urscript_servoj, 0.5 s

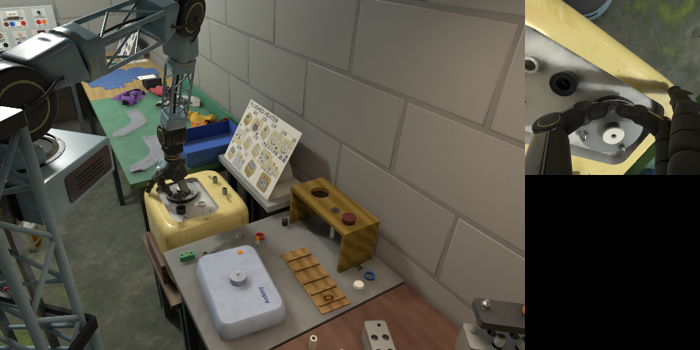R joints 16 75 18 98 -62 13 -22, 675 -25 26, 4 13 -99, 32 94 14, 12, tips 0 -20 158, 30 101 174, 0 16 161, -30 98 175. Torso joints 819. Camera -456 -644 878, 83 19 -52, 23 -97 0
servoj([0.2779, 1.3085, 0.3056, 1.7130, -1.0735, 0.2284, -0.3836])
rq_move(234)
set_thumb([0.000, -0.020, 0.158])
set_index([0.030, 0.101, 0.174])
set_middle([0.000, 0.016, 0.161])
set_ring([-0.030, 0.098, 0.175])
set_torso([0.819])

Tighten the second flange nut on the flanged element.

servoj([0.3632, 1.3404, 0.4049, 1.6953, -1.1358, 0.3169, -0.5877])
rq_move(250)
set_thumb([0.000, -0.013, 0.156])
set_index([0.030, 0.124, 0.158])
set_middle([0.000, 0.009, 0.157])
set_ring([-0.030, 0.123, 0.158])
